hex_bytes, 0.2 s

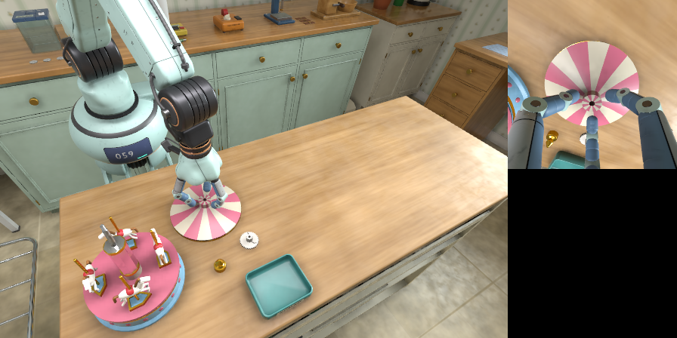R -100 495 390, 0 100 0, 89 -1 45, 43, tips 0 -29 147, 26 15 147, -26 15 147. Base. Camera 548, 2 71 70, 100 -3 0

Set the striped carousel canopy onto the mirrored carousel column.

7FF7FC86580D7E9806B0E800800800800800800800800800800800800
